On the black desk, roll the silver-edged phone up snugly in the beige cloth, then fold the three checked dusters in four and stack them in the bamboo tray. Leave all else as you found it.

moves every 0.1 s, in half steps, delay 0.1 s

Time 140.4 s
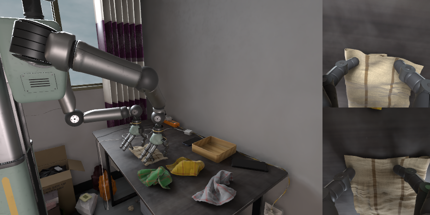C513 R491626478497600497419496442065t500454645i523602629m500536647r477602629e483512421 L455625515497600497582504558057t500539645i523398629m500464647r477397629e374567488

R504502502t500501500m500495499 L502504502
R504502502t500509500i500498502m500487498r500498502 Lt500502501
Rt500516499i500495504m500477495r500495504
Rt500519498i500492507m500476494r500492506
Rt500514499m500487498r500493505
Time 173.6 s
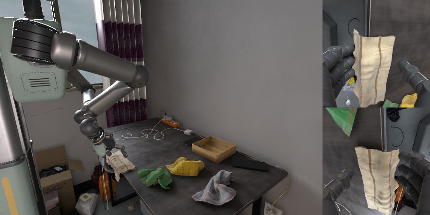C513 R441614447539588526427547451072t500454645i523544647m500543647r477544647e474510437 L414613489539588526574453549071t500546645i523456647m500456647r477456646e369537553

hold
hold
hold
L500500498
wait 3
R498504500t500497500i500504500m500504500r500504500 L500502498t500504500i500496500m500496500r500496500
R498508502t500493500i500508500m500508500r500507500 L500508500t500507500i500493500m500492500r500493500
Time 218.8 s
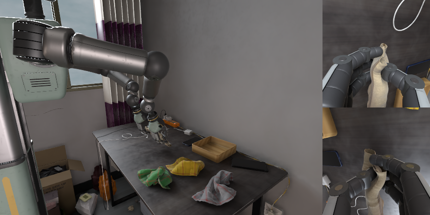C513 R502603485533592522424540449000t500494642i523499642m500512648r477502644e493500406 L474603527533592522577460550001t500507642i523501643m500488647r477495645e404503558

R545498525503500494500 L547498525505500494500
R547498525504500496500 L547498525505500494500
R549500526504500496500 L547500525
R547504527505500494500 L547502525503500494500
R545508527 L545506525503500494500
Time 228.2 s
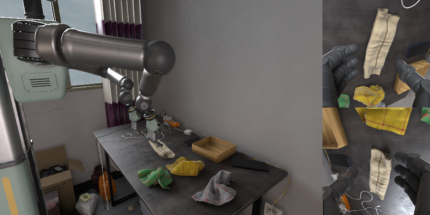C513 R500592463535589530425545451059t500461645i523537647m500538647r477538647e497493377 L470596507541591511575460552059t500540645i523462647m500463647r477462647e402506559

R510484429501498510500e493474417 L500502444478504502500
R510482427503496510500 L500500444478504502500
R510484429503496510500 L500498444479506504500
R512484429501498510500 L498500443479506504500
R512484429501498508500 L500500444478504502500
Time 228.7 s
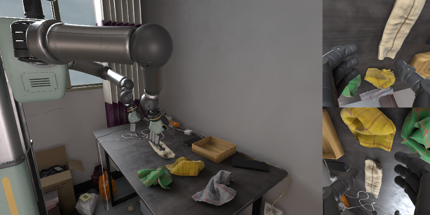C513 R503588443525591532422539450059t500461645i523537647m500538647r477538647e492488353 L470596491538592491579473556059t500540645i523462647m500463647r477462647e402509557

R510484429501498508500 L500500444478504502500
R508484430501496510500 L498500443479504504500
R512482429501496510500 L498500443477504503500
R512484429501498510500 L500500444478504502500
R510486433501498508500 L500502448480504502500e505514491
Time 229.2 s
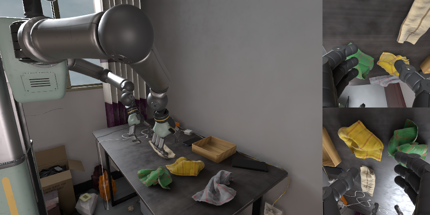C513 R506584424516593534421532449059t500461645i523537647m500538647r477538647e482485333 L471597475535589471581487557059t500540645i523462647m500463647r477462647e402514555

R509484435501498508500 L500500448480506502500
R509486443501498508500 L497500453482504502500
R508488451501498506500 L498500462484502502500
R504490460499498506500 L499500470488502501500
R504490468500498504500 L499500474490504501500
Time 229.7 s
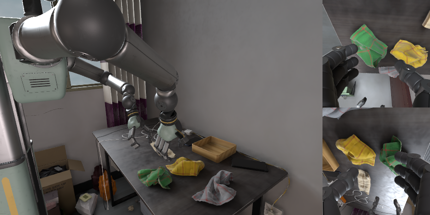C513 R509580408509593535420527447059t500461645i523537647m500538647r477538647e473484322 L471597462532584456583497556059t500540645i523462647m500463647r477462647e403518552

R503492476500500504500 L498500480492502501500
R500494484 L497498488494500499500
R499496492 L497498494
R498498498500498500500
hold
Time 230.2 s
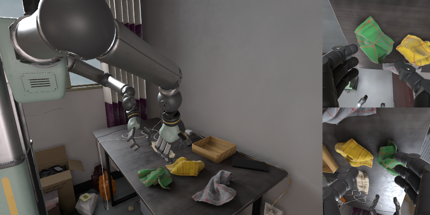C513 R509580404507593535419526447059t500461645i523537647m500538647r477538647e470483320 L471597459532582452584500555059t500540645i523462647m500463647r477462647e403520551

R498498502500500500500 L498500502
hold
hold
R496498504
L496498502
hold
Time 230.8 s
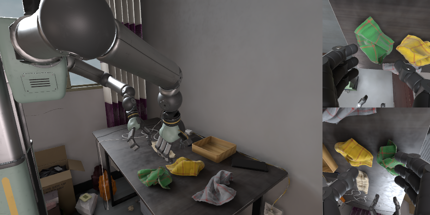C513 R509580405507593535419526447059t500461645i523537647m500538647r477538647e470483320 L471597459532582452584500555059t500540645i523462647m500463647r477462647e403520551

hold
L498500502
hold
L500498500500500502500t500496500i500504500m500504500r500504500
L503498494t500493500i500507500m500505500r500507500
L509500489498500502500t500490500i500506500m500505500r500506500
L514500485498500504500t500495500i500505500m500506500r500505500
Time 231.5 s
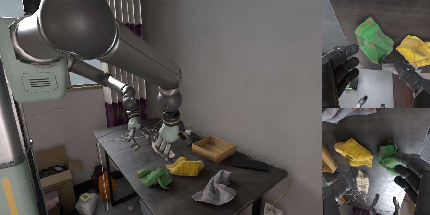C513 R509580405507593535419526447059t500461645i523537647m500538647r477538647e470483320 L472597458531582452584501555052t500536645i523466647m500466647r477466647e405520549

L518502482497500506500t500494500i500506500m500506500r500505500
L523504478497502506500t500497499i500502499m500502499r500502499
L525506473497502508500t500490498i500505499m500505499r500505499
L528510469495500509500t500499500i500501500m500501500r500501500
L528514469495500509500t500494499i500503500m500504500r500503500
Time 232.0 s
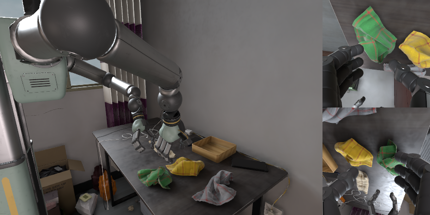C513 R509580405507593535419526447059t500461645i523537647m500538647r477538647e470483320 L479599452525583449584508554037t500527645i523472646m500472647r477472646e413521541

L524516468497500510500t500502500i500500501m500501500r500500501
R496498502 L522518468495500509500t500502500
L522522468495500509500m500499500
L520524468495500509500
L516526468497500508500i500500499
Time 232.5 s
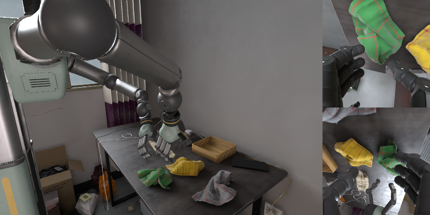C513 R509580405507593535419526447059t500461645i523537647m500538647r477538647e470483320 L486605443517582446583518553037t500528645i523473647m500473647r477473647e421523529

L511530473
L507530477
L502528482
L500522486
R498498502 L497518490
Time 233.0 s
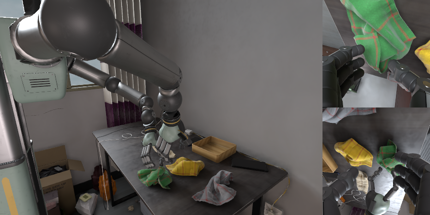C513 R509580405507593535419526447059t500461645i523537647m500538647r477538647e470483320 L489613436515582445582521553038t500529645i523473646m500473647r477473647e424527520

L497512492
L498508496
hold
hold
hold
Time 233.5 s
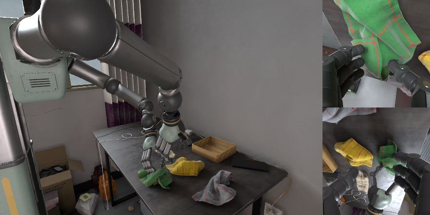C513 R509580405507593535419526447059t500461645i523537647m500538647r477538647e471483320 L489616435515582445582521553038t500529645i523473646m500473647r477473647e424528518

L496502498
L495504493498498500500
L491504493
L487504494
L485502494
L482502496t500499500i500501500m500502500r500503499
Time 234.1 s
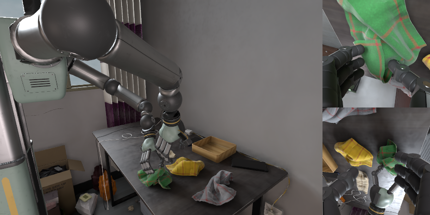C513 R509580405507593535419526447059t500461645i523537647m500538647r477538647e471484320 L487617433515582444582521554038t500529645i523473646m500473647r477473647e423529518

L486500496t500496500i500504500m500505500r500506499
L490500499
L492502501t500496500i500504500m500505500r500505500
Lt500496500i500504500m500505500r500504500
L494500501t500496500i500504500m500505500r500504500
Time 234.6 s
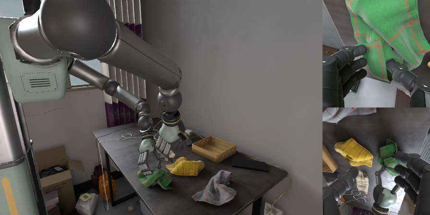C513 R509580405507593535419526447059t500461645i523537647m500538647r477538647e471484320 L485618432515582444582521554029t500525645i523477646m500478647r477478646e422530519

L496500502t500496500i500504500m500505500r500505500
L496500504t500496500i500504500m500505500
L498500504t500496500i500504500m500505500r500504500
L500500504t500496500i500504500m500505500r500505500
Lt500496500i500504500m500505500
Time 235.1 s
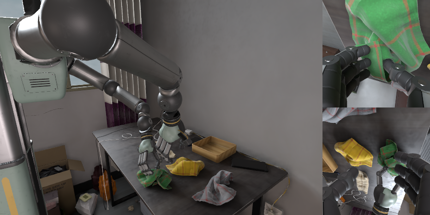C513 R509580405507593535419526447059t500461645i523537647m500538647r477538647e471484320 L484619433515582444582521554016t500520644i523483646m500485647r477484646e421531519

L500498504t500496500i500504500m500505500r500505500
L500498504t500496500i500504500m500505500r500505500
L502500504t500496500i500504500m500505500r500505500
L502500504t500496500i500504500m500505500r500505500
Lt500496500i500504500m500506500r500505500
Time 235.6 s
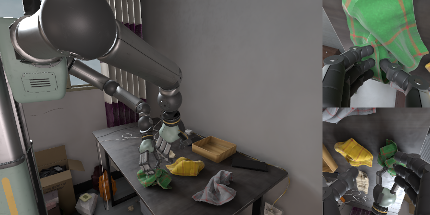C513 R509580405507593535419526447059t500461645i523537647m500538647r477538647e471484320 L485619434515582444582521554004t500514645i523488646m500492647r477491647e422530519

Lt500496500i500504500m500506499r500505500
Lt500496500i500504500m500507499r500505500
Lt500495500i500504500r500505500
Lt500494500i500504500r500504500
Lt500499499i500504500m500503498
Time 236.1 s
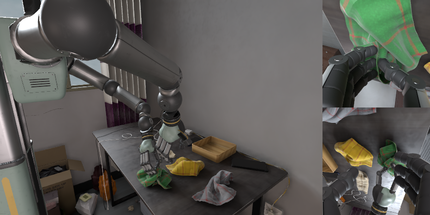C513 R509580405507593535419526447059t500461645i523537647m500538647r477538647e471484320 L485619434515582444582521554001t500513646i523494646m500494649r477498647e422530519

Li500505500m500504498
Li500505500
Lt500493498i500500499m500506498r500502499
Lt500488496i500501498m500508496r500504498
Lt500484493i500503497m500511495r500506496
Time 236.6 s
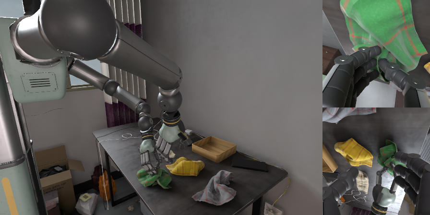C513 R509580405507593535419526447059t500461645i523537647m500538647r477538647e471484320 L485619434515582444582521554001t500513646i523498646m500494648r477500647e421530519

Lt500484493r500506497
hold
hold
Lt500487494
hold
